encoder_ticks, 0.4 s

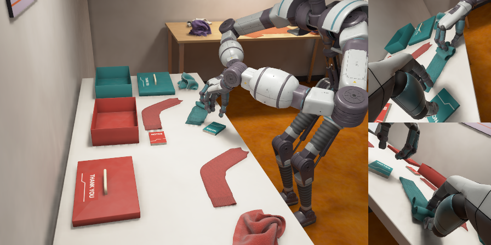R joints 71 61 -86 131 -14 -54 85, 592 -134 25, 42 13 -90, 86 26 44, 10, tips 22 46 151, 29 74 153, 6 77 153. L joints 78 50 -63 111 79 -60 -19, 650 99 92, 1 -1 -100, -34 94 -1, 41, tips 21 -28 154, 30 -88 155, 6 -89 155. Torso joints 463. Base. Camera 1267 1401 789, -29 -83 -47, -95 32 2
2854,2746,1068,3538,1885,1428,3019,10,22,46,151,29,74,153,6,77,153,2940,2612,1335,3305,2946,1367,1837,41,21,-28,154,30,-88,155,6,-89,155,463,0,0,2048

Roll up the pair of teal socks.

2837,2745,1073,3533,1840,1432,3039,0,22,50,150,29,71,152,6,75,153,2940,2612,1335,3305,2946,1367,1837,41,21,-28,154,30,-88,155,6,-89,155,463,0,0,2048
